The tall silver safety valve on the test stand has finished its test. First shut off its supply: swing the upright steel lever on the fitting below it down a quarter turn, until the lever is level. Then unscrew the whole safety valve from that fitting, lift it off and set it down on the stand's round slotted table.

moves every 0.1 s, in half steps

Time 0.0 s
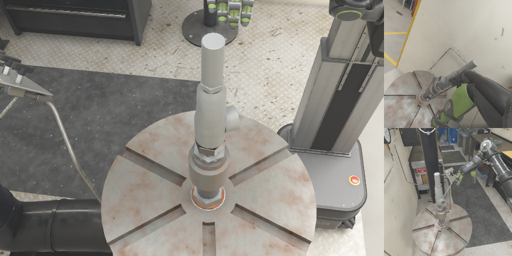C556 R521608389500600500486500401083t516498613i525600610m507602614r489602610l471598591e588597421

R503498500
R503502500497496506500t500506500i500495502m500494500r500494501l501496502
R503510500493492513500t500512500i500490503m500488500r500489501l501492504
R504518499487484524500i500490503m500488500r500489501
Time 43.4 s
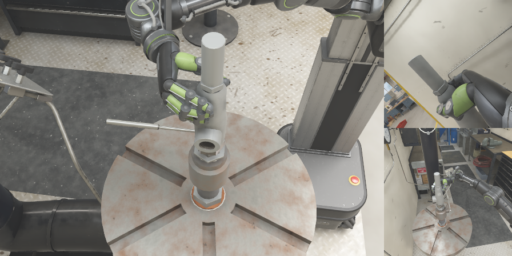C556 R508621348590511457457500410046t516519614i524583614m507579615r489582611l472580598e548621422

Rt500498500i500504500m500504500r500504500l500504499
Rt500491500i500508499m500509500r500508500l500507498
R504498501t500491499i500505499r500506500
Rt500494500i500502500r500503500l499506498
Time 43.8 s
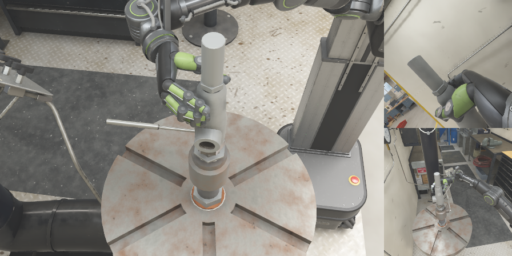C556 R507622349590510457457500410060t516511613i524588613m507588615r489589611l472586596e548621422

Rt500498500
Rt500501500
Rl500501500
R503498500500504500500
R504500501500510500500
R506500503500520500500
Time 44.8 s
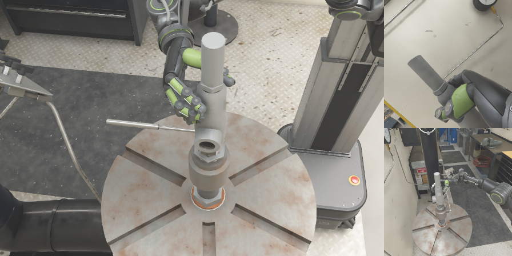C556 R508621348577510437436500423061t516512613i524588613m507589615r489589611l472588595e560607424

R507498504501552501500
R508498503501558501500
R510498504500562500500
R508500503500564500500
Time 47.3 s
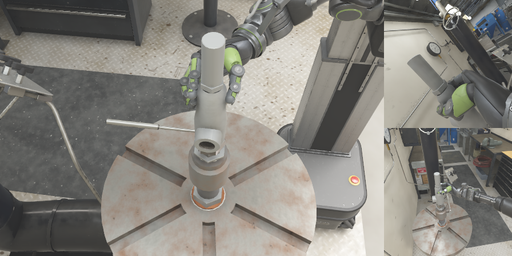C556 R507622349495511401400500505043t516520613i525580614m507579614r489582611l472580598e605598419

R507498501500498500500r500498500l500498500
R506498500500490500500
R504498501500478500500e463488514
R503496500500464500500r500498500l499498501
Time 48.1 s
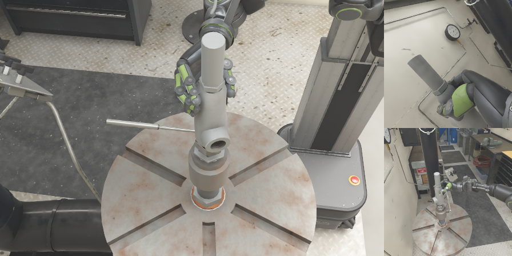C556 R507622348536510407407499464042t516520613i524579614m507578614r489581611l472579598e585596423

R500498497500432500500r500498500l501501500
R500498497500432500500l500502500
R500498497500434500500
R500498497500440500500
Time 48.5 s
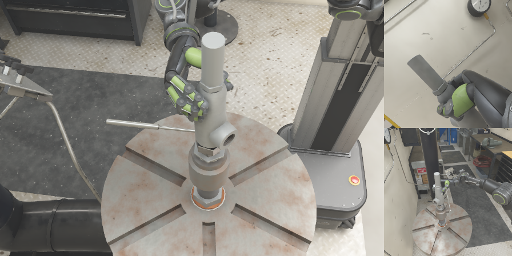C556 R508622348577510437437500423042t516520613i525578614m507578614r489581611l472581598e563606423

R500498497500450500500
R501498499499464501500
R503496500499476501500
R501496501
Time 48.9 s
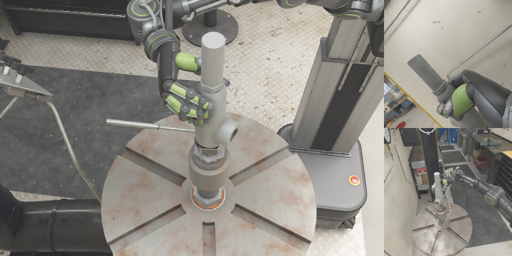C556 R508622348590511457457500410042t516520613i525578614m507578614r489581611l472581598e549620422

R501496501500496500500
hold
hold
Rt502516497i500494500l500501500
Rt501508499i500497500m500498500r500499500
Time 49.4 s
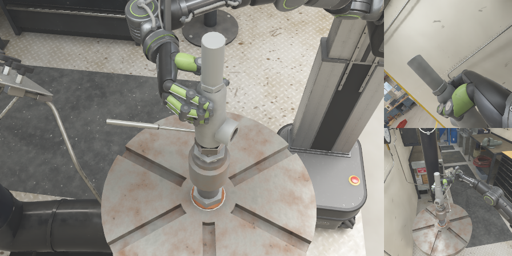C556 R508622348590511457457501410044t516518613i525579614m507579614r489581611l472582598e548622422

Rt500499500i500501500m500501500r500501500l500499500
Rl500501500
Rt500499500i500502500m500502500r500502500
Rt500499500i500502500m500503500r500503500l500503499
Rt500497500i500504500m500504500r500504500l500503499
Rt500493500i500508499m500508500r500508500l500506498
R504498501t500494500r500505500l500506498
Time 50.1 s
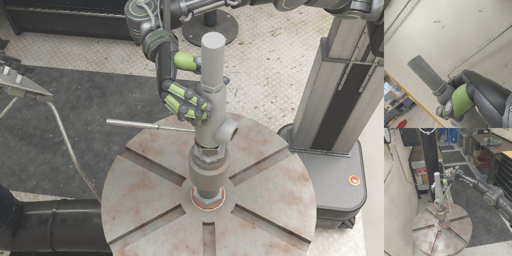C556 R507621349590511457457500410052t516515613i525583614m507584614r489586612l472584597e548622422

Rt500496500
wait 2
Rt501500500
R503498500500504500500
R504500501500512500500
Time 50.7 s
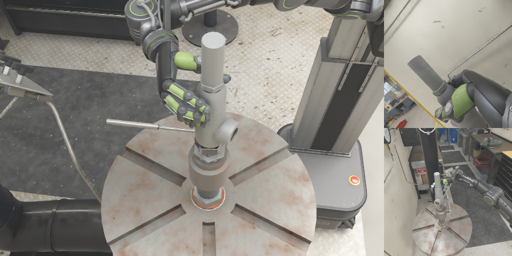C556 R507621349590511457457500410060t516511613i525587613m507588614r489589612l472589595e549621422

R506498503500520500500
R507498504500526500500
R507496504499534501500e551438515
R507498504499540501500
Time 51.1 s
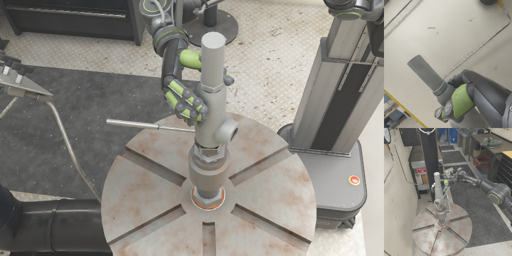C556 R508622348581510442442500419060t516511613i525587613m507588614r489589612l472589595e557610423

R507498504500546500500
R507498504501552499500
R507498504501558501500
R508500503501562501500e608464487
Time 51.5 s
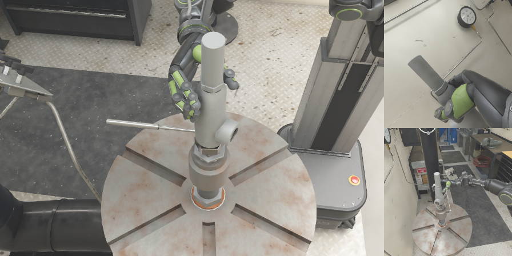C556 R507621348560510421421500439060t516511613i525587613m507588614r489589612l472589595e573599426

R508500503501562501500e615482472
R510500502501562499500e615494469
R508500500500558500500e598500483
R507500499500552500500
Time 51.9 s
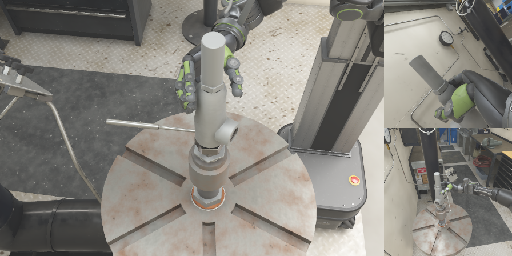C556 R508621349518511402402500482060t516511613i525587613m507588614r489589611l472589595e595596421

R506502500500540500500
R506500500500530497500
R504500499499518499500e526506495
hold
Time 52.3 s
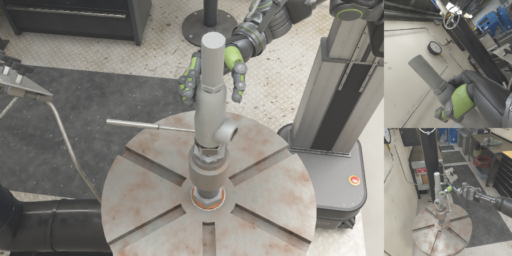C556 R508622349496510401400500504060t516511613i525587613m507588614r489589611l472589595e605598419

R503498500500502500500
R503498500
hold
Rt500504500i500496501m499497500r500498500l500497501
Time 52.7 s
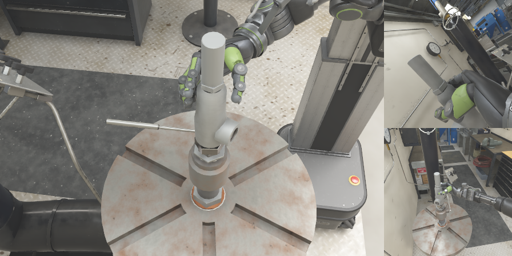C556 R507622349495510401400501505060t516511613i525587613m507588614r489589611l472589595e605598419

Rt500505500i500495501m499495500r500496500l500496502
Rt500505500
Rt500505500i500496500m500495500r500496500l500497501
Rt500504500i500501500m500495500r500496500l500495501
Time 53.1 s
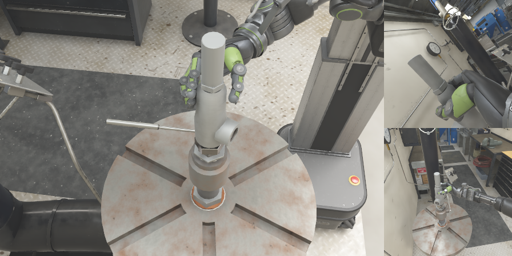C556 R507622349495510401400501505052t517515613i525583614m506584614r489586611l472584597e605598419

Rt500504500m500495500r500496500l500495501
Rt500504500i500502500m500495500r500496500l500495501
Rt500504500m500499500r500496500l499500500
Rt500504499i500497500r500494500l499498500
Rt500512498i500493500m500497499r500499500
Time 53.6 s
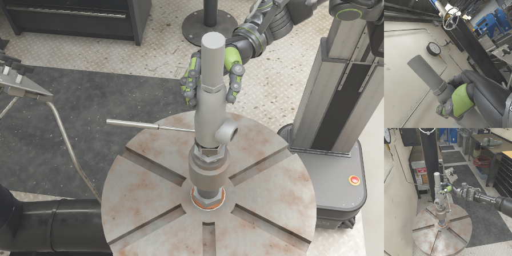C556 R507622349495510401400500505047t517518614i525583614m506580615r489581612l472578598e605598419

Rt501518496i500491500m500495499r500499500
hold
R506498500500498500500t501518496i500494500m500494499l500497501
R506498500500490500500r500498500
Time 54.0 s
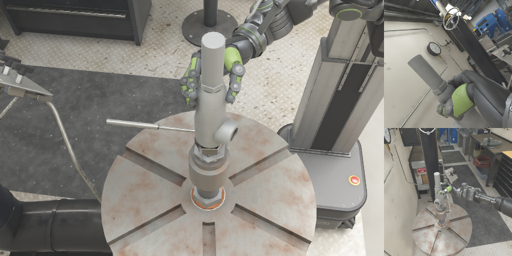C556 R507622349496511401400500504043t517520613i525579614m506580614r489581612l472579598e605598419

R503498500500478500500
R501496499499464499500l500498500
R500496500499452499500e416486526
R499496499499442499500l500499500e409502507
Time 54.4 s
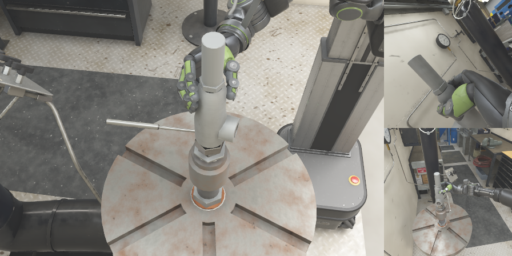C556 R507622349516510402401500483043t516520613i525579614m506580614r489581612l472579598e594595424

R500496497500436500500l500502500
R500498497500434500500
R499498496499432501500
R499498496499434501500
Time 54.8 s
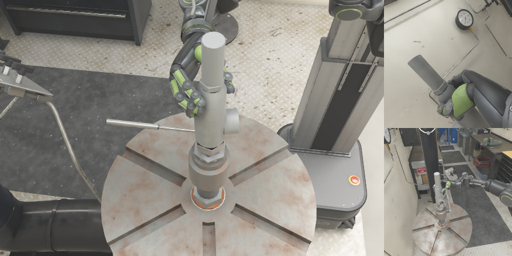C556 R508622349562510422422500438043t516520613i525579614m506580614r489581612l472581598e573599424

R499498496500436500500
R500498494500442500500
R499498496500450500500
R500498497499464501500t503517496
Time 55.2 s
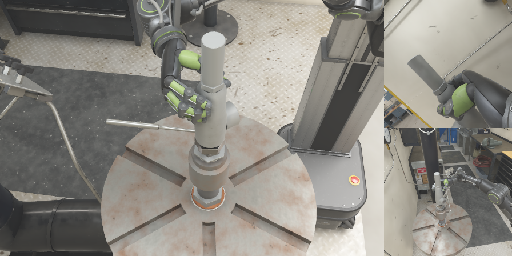C556 R508622349584510447447501415043t516520613i525579614m506580614r489581612l472581598e554613423

R501498499499476501500
R501498499499488501500
hold
hold
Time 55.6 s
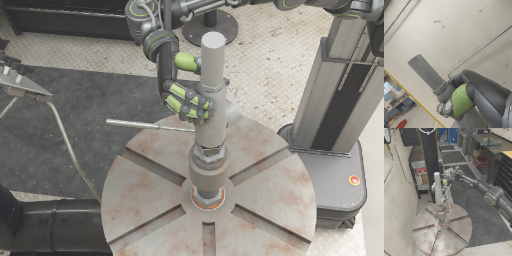C556 R508622349590511457457500410043t517520613i525579614m506580614r489581612l472581598e548622422

Rt502516497i499495500
Rt501508499i499498500m500497500r500499500
R501496501t500499500i501500500m500501500r500501500
Ri500501500l500501500
Rt500499500i500502500m500502500r500502500l500502499
Rt500499500i500503500m500503500r500503500l500503499
Rt500498500i500503500m500504500r500504500l500503499
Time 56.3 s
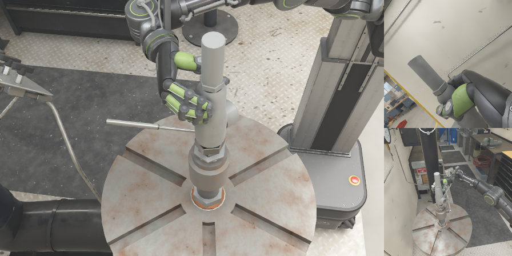C556 R507621349590511457457500410047t516517613i525581614m506581614r489583612l472582597e548621422

Rt500493500i500506499m500507500r500506500l499505498
Rt500494500l499506498
Rt500496500
Ri500504500
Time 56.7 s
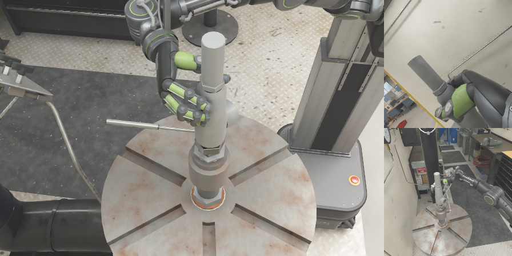C556 R507621349590511457457500410058t516512613i525584613m506588614r489589612l472585596e548621422

hold
hold
Ri500502500
hold
R504498499500504500500
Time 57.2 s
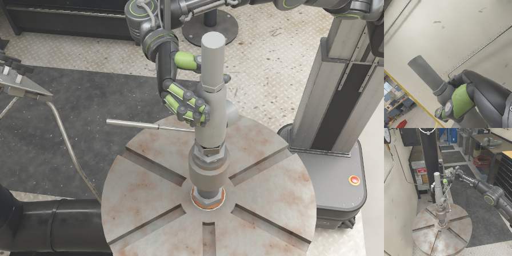C556 R507621349590511457457500410060t516512613i525588613m506588614r489589612l472587596e548621422

R504498501500512500500
R506498503500520500500
R507498504500528500500
R507498504500534500500
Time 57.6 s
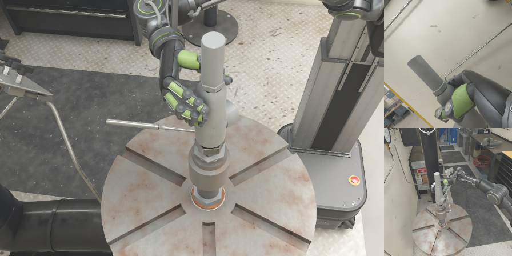C556 R508622348584510447447500415060t516511613i525588613m506588614r489589612l472587596e554613423

R506498506500540500500e561438516
R506498503501546501500
R507498504501552501500
R508498503501558501500e599454493
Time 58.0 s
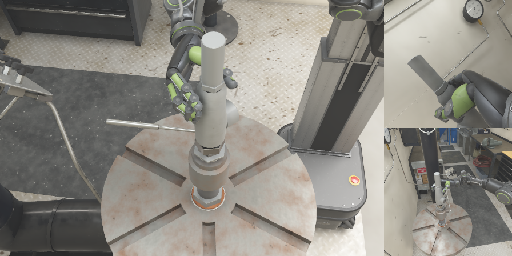C556 R507621348564510424424500435060t516511613i525588613m506588614r489589612l472587596e568601426

R510500504500562500500e612466480
R510500502500564500500e616478476
R508500500500566500500e613492479
R507500501501560499500
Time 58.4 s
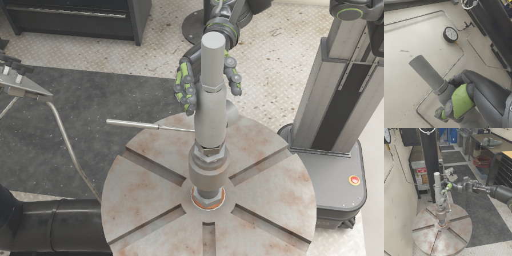C556 R507621349526510404404499474060t516511613i525587613m506589614r489589612l472587596e590596422

R507500501501552499500e584508485
R507500499500540500500
R506500497500530500500
R504502499500518500500e526506495
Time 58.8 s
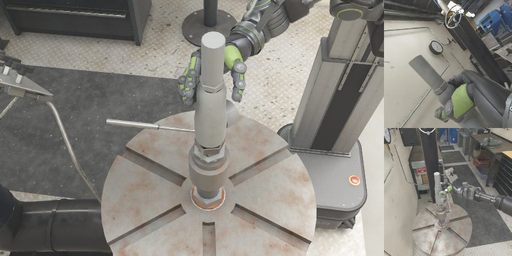C556 R508622349497511401400500503060t516511613i525587613m506589614r489589612l472587596e604598419

hold
R503498500499502499500
hold
hold
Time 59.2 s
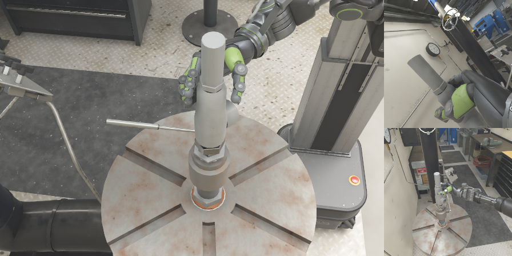C556 R507622349493510401400501507060t516511613i525587613m506589614r489589612l472587596e605598419

Rt500504500i500496501m500497500r500498500l500496501
Rt500505500i500495501m500495500r500496500l500495502
Rt500505500l500495502
Rt500504500i500496500m500495500r500496500l500495501
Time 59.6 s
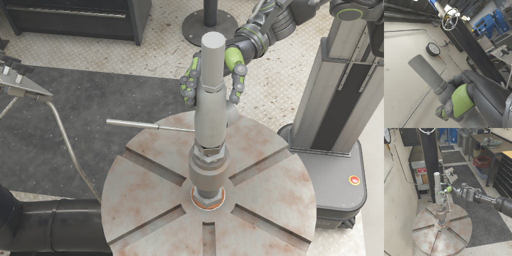C556 R507622349493510401400501507053t516515613i525584614m506585614r489586612l472582598e605598420

Rt500504500i500501500m500495500r500496500
Rt500504500m500495500r500496500l499500500
Rt500504500m500495500r500496500l499502500
Rt500499500m500495500r500496500
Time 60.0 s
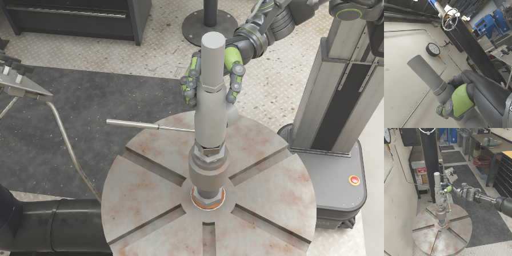C556 R507622349493510401400500507047t516519614i525584613m506580614r489582612l472579598e605598419

Rt500503499i500497500m500499499r500501500l500498500
Rt501510498i500493500m500497499r500499500l500498500
Rt501517496i499491500m500496499r500498500l500501500
Rt501517496i499493500m500494499l500503499
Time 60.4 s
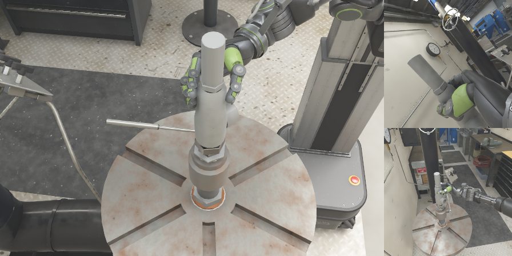C556 R507622349494510401400500507043t516521613i525580614m506580614r489582612l472580598e605598419

R504498501500498500500t501515497
R503498500500490500500m500493499l500499500
R501498501500478500500i500493500l500498501
R500496500500462500500
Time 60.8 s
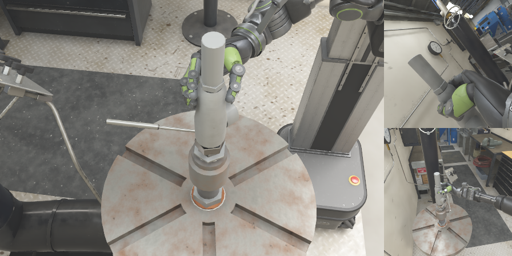C556 R507622349497511401400500503042t516521613i524580614m506580614r489582612l472580598e602597421

R499496499500450500500e421490519
R499496499499440501500i500494500l499500500e409502505
R499496499500436500500
R499496499500432500500t502516497i500495500r500497500l500502500
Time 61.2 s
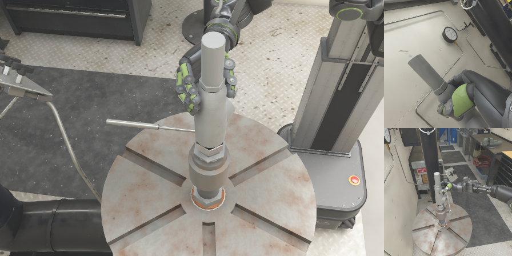C556 R507622348531510406405500469042t516521613i525579614m506579614r489581612l472580598e584596424

R499498496500432500500
R499498496499432501500
R499498496499434501500m500495499l500499500
R499498496500440500500
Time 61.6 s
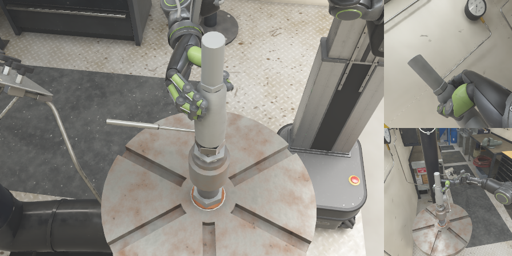C556 R508622349570510429429500430042t516521613i525579614m506579614r489581612l472581598e562605424

R500496497500448500500l500498500
R503498497500462500500
R501498499499474501500i500496500l499498501e446568505
hold
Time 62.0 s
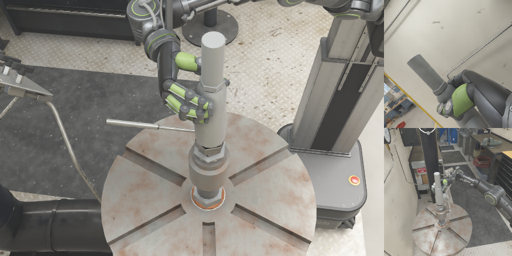C556 R508622349590511457457500410042t517520613i525578614m507579614r489581612l473578598e548621423

hold
Rm500495500l499500500
R501498501500500500500
Rl500501500
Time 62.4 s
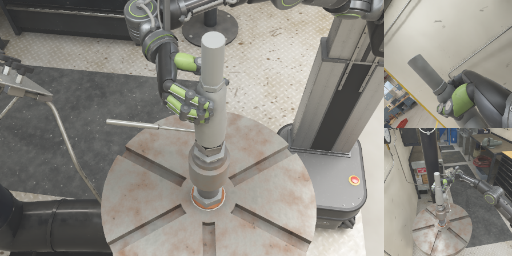C556 R508622349590511458458500409042t517520613i525579614m507579614r489581612l472579598e547622424

hold
Rt501516497l501501500
Rt500508499i500498500m500498500r500499500
R504496501t500499500i500501500m500501500r500501500l500499500
Rl499501500
Rt500499500i500502500m500502500r500502500l499502500
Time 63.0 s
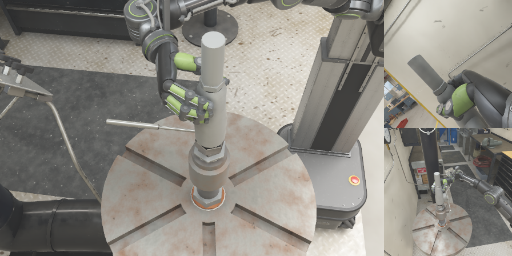C556 R508622349590511458458500409045t516519613i525580614m507580615r489581612l473579598e547622424

Rt500499500i500502500m500502500r500503500l499504499
Rt500497500i500503500m500504500r500504500l499504499
Rt500493500i500509499m500508500r500506500l500506498
Rt500494500
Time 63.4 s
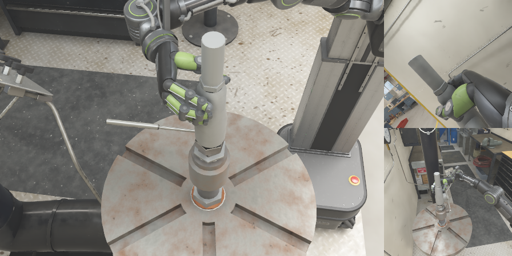C556 R508621349590511459458500409055t516514613i525586613m507586615r489587612l472583597e547622424

Ri500506499l500506498
Ri500501500
Ri500499500
hold
R503498500500504500500
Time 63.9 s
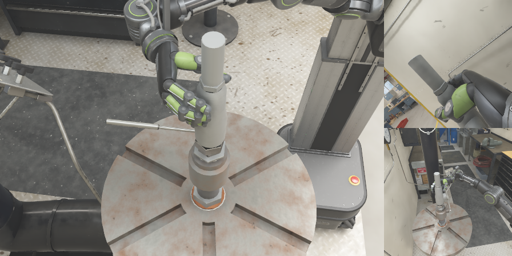C556 R508621349590511459458500409061t516511613i525588613m507588615r489588612l472587596e547622424

R501498501500512500500
R503498503500520500500
R507498504500528500500
R507498504500534500500
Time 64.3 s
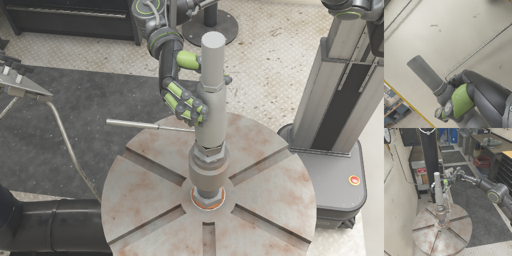C556 R507621348586510450450500413061t516511613i525588613m507588615r489588612l472587596e552613426

R507498504500540500500
R507498504500546500500e576440507
R507498504501554501500e596446487
R507498504501560501500e609454480
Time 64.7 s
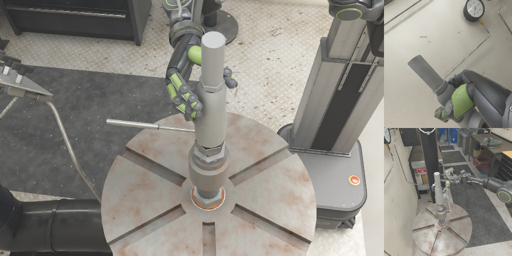C556 R507621349569510428428500431061t516511613i525588613m507589615r489588612l472587596e567601427

R510498502500562500500e609464486
R510500502500564500500e609472488
R508500503501566499500e609484486
R508500500501560499500
